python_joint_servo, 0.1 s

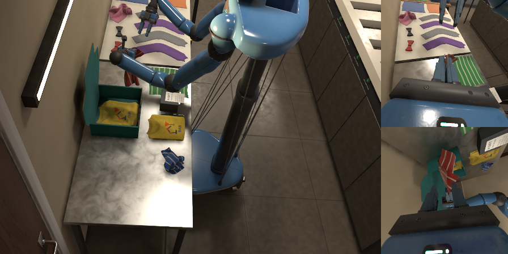R joints 16 23 94 54 -115 -75, 555 -186 319, 8 74 -67, -99 11 0, 35. L joints -7 26 77 62 -95 102, 567 -40 296, -9 -88 -47, -99 10 0, 7. Torso joints 813. Base. Camera 53 1448 1653, 4 -62 -79, -96 -23 13
right.servo_j([0.287, 0.401, 1.641, 0.935, -2.005, -1.314])
right.gripper.move(0.035)
left.servo_j([-0.119, 0.455, 1.338, 1.088, -1.663, 1.774])
left.gripper.move(0.007)
torso.move(0.813)
base.move(0.000, 0.000, 0.000)

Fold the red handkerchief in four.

left.gripper.move(0.004)
